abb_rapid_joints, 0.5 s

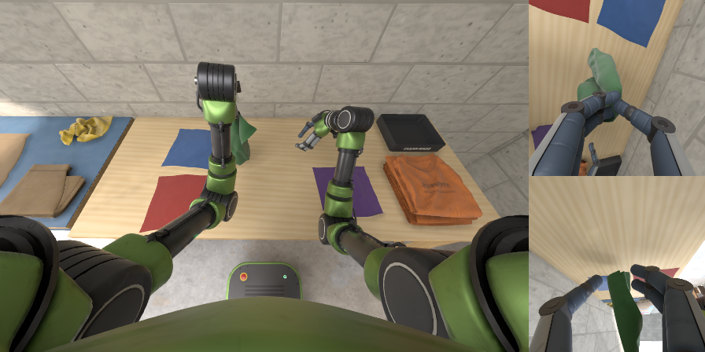R joints 5 22 118 22 -92 -154, 601 -149 244, 12 53 -84, -99 14 -5, 39, tips 0 -29 146, 12 27 147, -12 27 147. L joints -17 37 122 -20 -101 -169, 620 109 367, 34 0 -94, 93 14 34, 0, tips 0 3 141, 12 -4 144, -12 -6 144. Torso joints 580. Base. Head 0 58. Camera 103 -1 771, 53 0 -85, 0 -100 0
T_ROB_R: MoveAbsJ [4.9,22.2,118.5,22.1,-91.7,-154.1], vmax, fine, tool0;
T_ROB_R: g_MoveTo 38.9;
T_ROB_R: Set_thumb [0.0,-28.7,145.8];
T_ROB_R: Set_index [11.5,27.3,147.0];
T_ROB_R: Set_middle [-11.5,27.4,147.0];
T_ROB_L: MoveAbsJ [-17.0,37.3,122.4,-19.9,-100.9,-168.7], vmax, fine, tool0;
T_ROB_L: g_MoveTo 0.0;
T_ROB_L: Set_thumb [0.0,2.9,141.3];
T_ROB_L: Set_index [11.5,-4.0,144.1];
T_ROB_L: Set_middle [-11.5,-5.8,144.2];
Set_torso [580.1];
Set_base [0.0,0.0,0.0];
Set_head [0.0,58.0];

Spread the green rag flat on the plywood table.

T_ROB_R: MoveAbsJ [0.7,31.4,115.0,28.9,-99.6,-142.5], vmax, fine, tool0;
T_ROB_R: g_MoveTo 37.9;
T_ROB_R: Set_thumb [0.0,-28.4,145.7];
T_ROB_R: Set_index [11.5,26.6,146.9];
T_ROB_R: Set_middle [-11.5,26.4,147.0];
T_ROB_L: Set_thumb [0.0,-12.6,132.4];
T_ROB_L: Set_index [11.5,9.8,137.1];
T_ROB_L: Set_middle [-11.5,6.8,138.3];
